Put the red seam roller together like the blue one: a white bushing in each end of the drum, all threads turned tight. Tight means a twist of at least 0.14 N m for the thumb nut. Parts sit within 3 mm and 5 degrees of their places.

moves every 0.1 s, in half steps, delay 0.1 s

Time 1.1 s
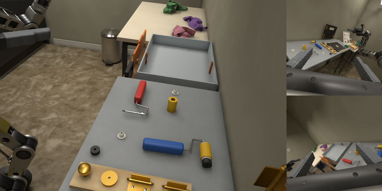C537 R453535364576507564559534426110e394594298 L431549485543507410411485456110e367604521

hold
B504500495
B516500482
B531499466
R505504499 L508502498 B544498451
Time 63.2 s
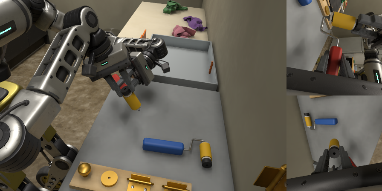C537 R496592381548588503413548494027e449575318 L489605400444533424452412497028e463602483

R500500500458424497500
R500500500449406496500
R500498500446402497500
R500498500445402496500
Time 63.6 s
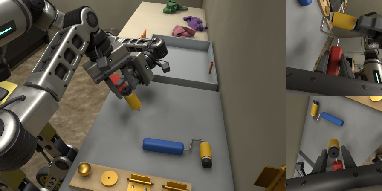C537 R496592382548588503429541443036e448570316 L489605400445533424452412497028e463602483

R500500500445402496500
R500500500446402497500
R500500500446404497500
R500500500447404495500
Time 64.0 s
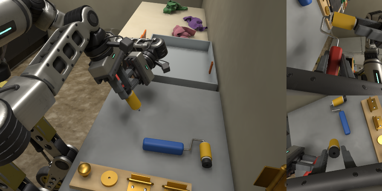C537 R496592381548588503490508401036e448563314 L489605400445533424452412497028e463602483

R498500499446402497500
R500498500446402497500
R500498500446402497500
R500500500446402497500
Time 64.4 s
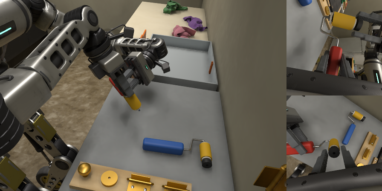C537 R496592381548588502558470424036e447558313 L489605400445533424452412497028e463602483

R500500500447402495500
R500500500446402494500
R500500500445402496500
R500498500446402497500
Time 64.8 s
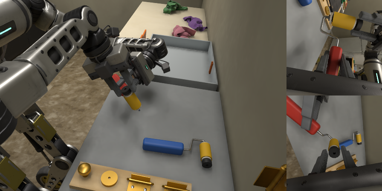C537 R496592381549587503587451497036e446553312 L489605400445533424452412497028e463602483

R500498500446402497500
R500500500445402496500
R500500500446404497500
R500500500446404497500
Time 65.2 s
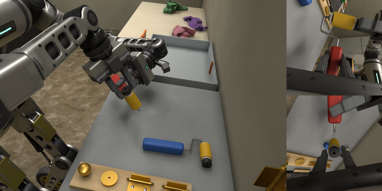C537 R496592381549587503559464572036e445549312 L489605400444533424452412497028e463602483

R500500500446402497500
R500500500445402496500
R500498500445402496500
R499500502446402497500
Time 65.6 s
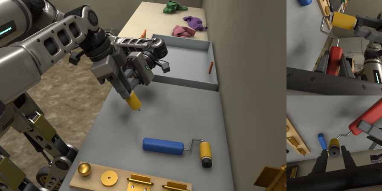C537 R496592381549587503493501600036e445546312 L489605400444533424452412497028e463602483

R500500500451410497500
R500500500469442498500
hold
hold
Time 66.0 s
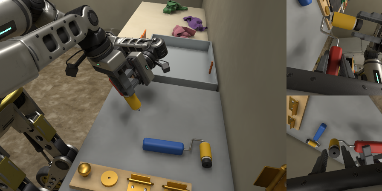C537 R496592382548588504438531572036e444543312 L489605400445533424452412497028e463602483

R498500499500500500485
hold
R500500500
hold
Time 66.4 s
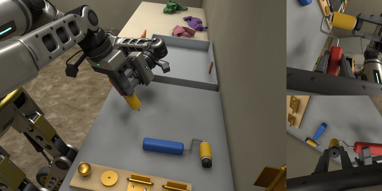C537 R496592381548588504437532571027e444543312 L489605400444533424452412497028e463602483

R500500500503508499500
R500500500522542501490
R500500500542578503500e502508501
R501500498552594502500
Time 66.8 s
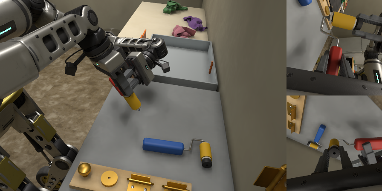C537 R496592382548588503453522586027e444544312 L489605400444533424452412497028e463602483

R500498500554596503500
R500498500554598503500
R500500500554598503500
R500502500554598503500
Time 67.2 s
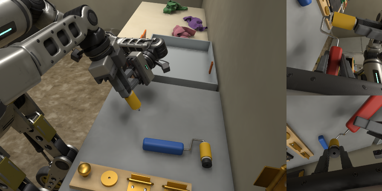C537 R496591382549587503523484596027e445547312 L489604400444533424452412497028e463603483

R501502498554598503500
R501500498554598503500e503512502
R501500498554598503500
R500500500554598503500
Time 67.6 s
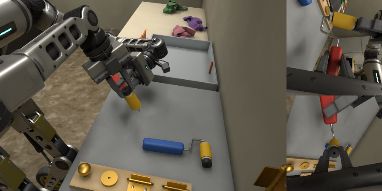C537 R496592381549587503578455544027e446550312 L489605400444533424452412497028e463603483

R500500500554598503500
R500500500554598503500
R500500500554598503500
R501500498554598503500
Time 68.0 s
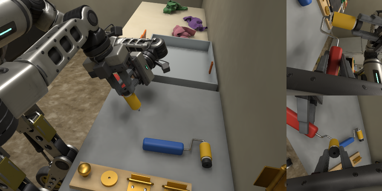C537 R496592382548587503582456463027e446555312 L489605400444533424452412497028e463603483

R501500498554598503500
R500500500554600503500
R500500500554600503500
R500500500554598503500
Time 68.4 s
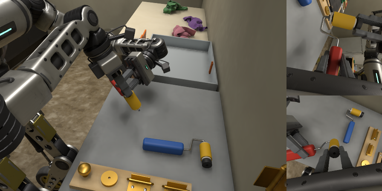C537 R496592381548588503531486406027e447560313 L489605400444533424452412497028e463603483

R500502500554598503500e503520506
R500502500554598503500
R500500500554598503500
R500500500553598505500
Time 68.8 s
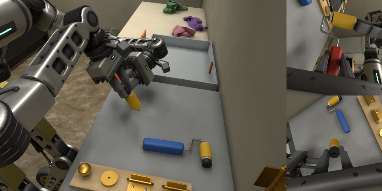C537 R496592382548588503461525411027e448565314 L489605400444533424452412497028e463602483

R500500500553598505500
R500502500554598503500
R500502500551592504500
R500500500533558503500
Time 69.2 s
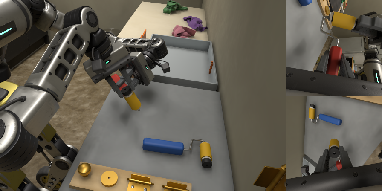C537 R496592381548588503416547474027e449572317 L489605400444533424452412497028e463602483

hold
hold
hold
R500500500478460499510
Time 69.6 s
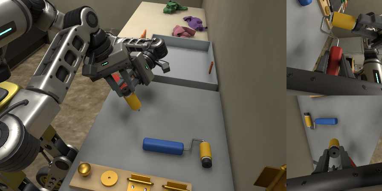C537 R496592381548588504413548493027e449574318 L489605400444533424452412497028e463602483

R498500499455420497509
R498500499446404497500
R500500500445402496500
R500500500446402494500
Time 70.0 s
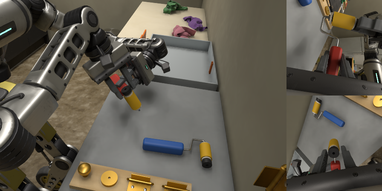C537 R496592381548588503429541443036e449570316 L489605400445533424452412497028e463602483

R500500500446402497500
R500500500446402497500
R500500500446402497500
R500498500446402497500
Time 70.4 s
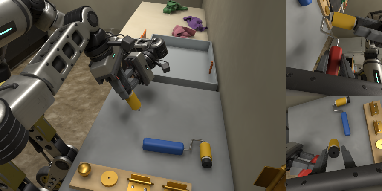C537 R496592381548588503499503400036e448563314 L489605400445533424452412497028e463603483

R500498500446402497500
R500500500447402495500
R500500500447402495500
R500500500445402496500
